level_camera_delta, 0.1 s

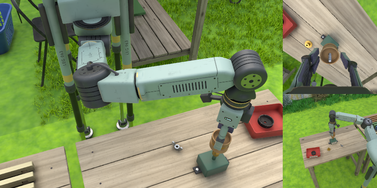R 231 633 440, 0 100 0, -49 0 -87, 62. Base. Camera 808, 0 72 69, 100 0 0

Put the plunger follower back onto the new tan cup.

R501468502 B500500500
